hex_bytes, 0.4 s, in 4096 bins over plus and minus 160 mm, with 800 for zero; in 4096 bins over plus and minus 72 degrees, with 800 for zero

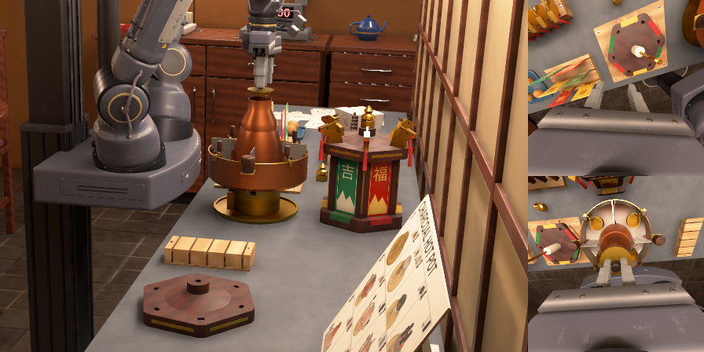R 5 331 1899, 1 100 0, -14 0 -99, 17. L 12 390 2268, 0 100 0, -52 0 -85, 44. Base. Camera 651, 1 28 96, 100 -4 0

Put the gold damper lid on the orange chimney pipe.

7F48008147FC7FE801E7180080080080080080099B800800800
